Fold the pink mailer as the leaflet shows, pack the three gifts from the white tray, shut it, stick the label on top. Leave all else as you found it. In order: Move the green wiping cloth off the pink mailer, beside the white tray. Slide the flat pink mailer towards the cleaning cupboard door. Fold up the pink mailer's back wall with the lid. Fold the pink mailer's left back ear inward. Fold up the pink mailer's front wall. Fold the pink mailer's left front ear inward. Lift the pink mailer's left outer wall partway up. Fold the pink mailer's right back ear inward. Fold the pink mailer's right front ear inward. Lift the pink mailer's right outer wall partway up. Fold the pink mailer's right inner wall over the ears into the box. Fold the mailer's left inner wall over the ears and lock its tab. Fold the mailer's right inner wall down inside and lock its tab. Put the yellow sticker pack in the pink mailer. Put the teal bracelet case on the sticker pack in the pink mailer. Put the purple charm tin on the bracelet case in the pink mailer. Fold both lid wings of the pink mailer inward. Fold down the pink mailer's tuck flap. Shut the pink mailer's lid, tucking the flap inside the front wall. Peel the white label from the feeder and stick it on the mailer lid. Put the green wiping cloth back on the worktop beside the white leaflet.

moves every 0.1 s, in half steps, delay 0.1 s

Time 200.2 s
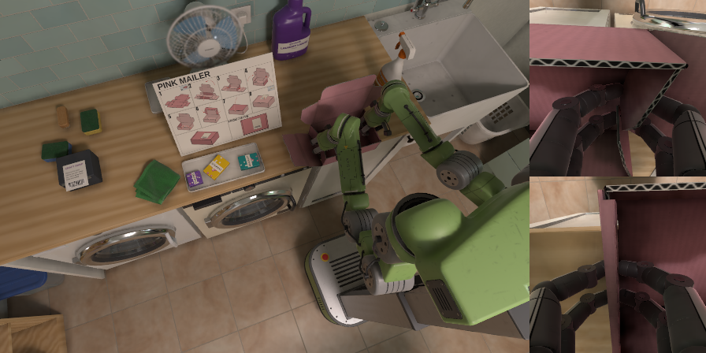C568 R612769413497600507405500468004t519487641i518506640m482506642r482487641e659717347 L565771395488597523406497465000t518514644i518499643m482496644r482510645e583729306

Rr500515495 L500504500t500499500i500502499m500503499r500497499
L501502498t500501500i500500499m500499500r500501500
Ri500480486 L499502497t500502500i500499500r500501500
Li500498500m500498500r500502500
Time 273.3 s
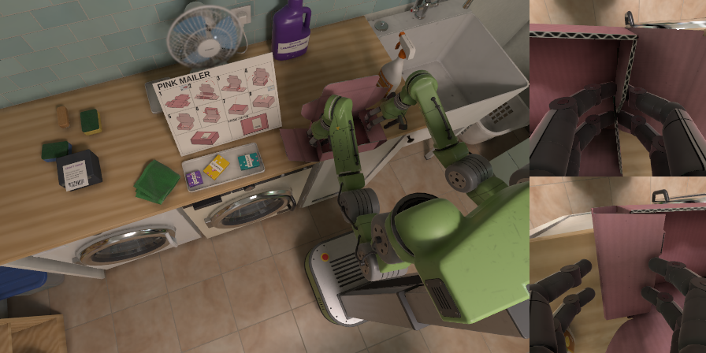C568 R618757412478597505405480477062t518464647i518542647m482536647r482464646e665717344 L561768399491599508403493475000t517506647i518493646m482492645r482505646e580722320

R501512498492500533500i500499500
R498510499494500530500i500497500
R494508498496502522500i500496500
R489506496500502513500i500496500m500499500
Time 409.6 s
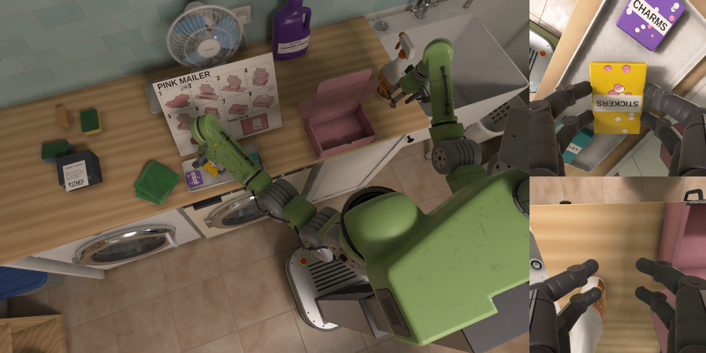C568 R634738427497600508406500467040t518472646i518528647m482528647r482472647e645696348 L465762373500600500421500561053t518534646i518465646m482465646r482534646e520706318

L568428518500482500500
L588446522498478499500
L598466524499476497500
L603482526499474497500e545498499
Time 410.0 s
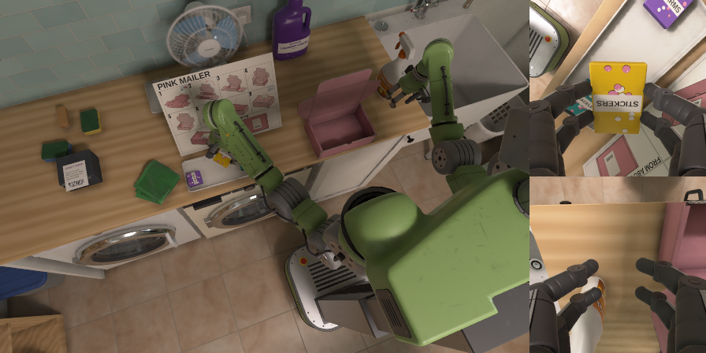C568 R634738427497600508406500467040t518472646i518528647m482528647r482472647e645696348 L478748377499600500414499551053t518534646i518465646m482465646r482534646e526702318

L605494526499474497500e544502501
L606498529501474498500
L605498528501474498500
L605498526501474498500
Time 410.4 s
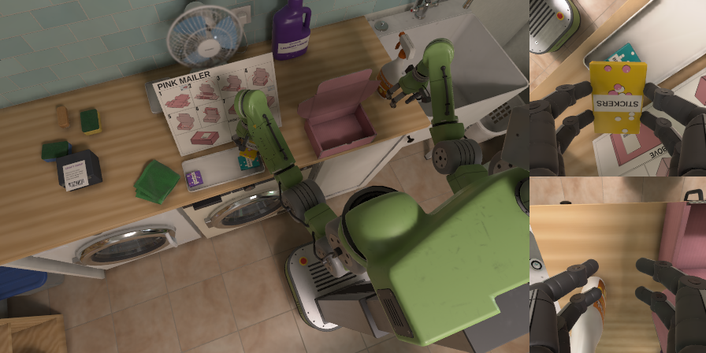C568 R634738427497600508406500467040t518472646i518528647m482528647r482472647e645696348 L501746383499600500406499533053t518534646i518465646m482465646r482534646e537702316

L605498526501474498500
L605496526501476498500
L605496526499476497500
L603498526499474497500
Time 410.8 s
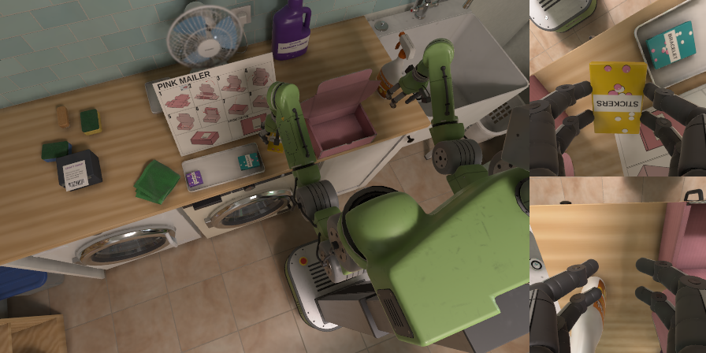C568 R634738427497600508406500467040t518472646i518528647m482528647r482472647e645696348 L524745389499600500401499515053t518534646i518465646m482465646r482534646e545700316

L603498526501474498500
L603496528501476498500
L601496527500476500500
L601496525503474499500e534490525
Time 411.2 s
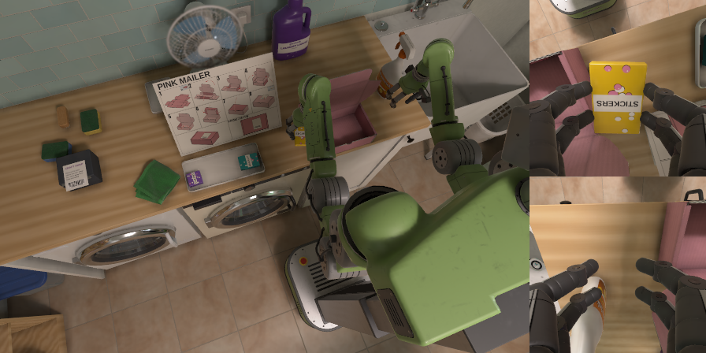C568 R634739427497600508406500467040t518472646i518528647m482528647r482472647e645696348 L546745395499600500400499495053t518534646i518465646m482465646r482534646e552697320

L603496526503474499500e536490525
L600496524501476498500e536484532
L593496524501478498500e535480533
L572496517501482498500e529484527
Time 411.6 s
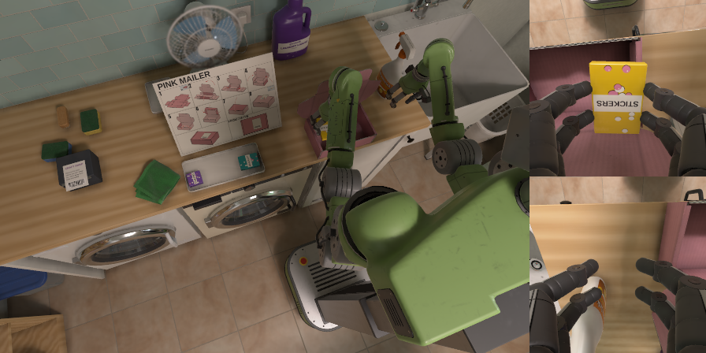C568 R634738427497600508406500467040t518472646i518528647m482528647r482472647e645696348 L569745402499600500403499476053t518534646i518465646m482465646r482534646e560694326

L549496511501488498500e521490518
L524498504501494498500
hold
hold
